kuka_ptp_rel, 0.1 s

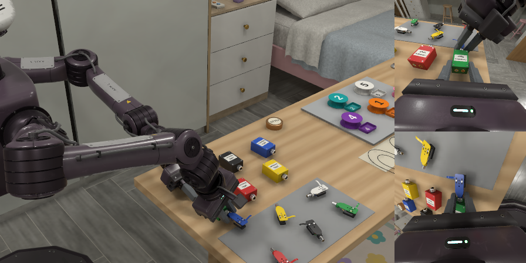R joints 41 127 -50 120 -45 18 5, 385 -509 19, 46 3 -89, -87 -18 -46, 19. L joints 89 -21 -103 70 -10 -4 -84, 381 -442 24, 8 -92 -37, -100 -8 0, 40. Torso joints 463. Camera -225 -1129 803, 54 65 -54, 77 -64 0

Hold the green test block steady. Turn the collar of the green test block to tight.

R: PTP_REL {A1 1.31, A2 0.65, A3 -2.03, A4 0.57, A5 2.04, A6 -0.42, A7 -0.64}
R: GRIP(19.7)
L: GRIP(34.8)
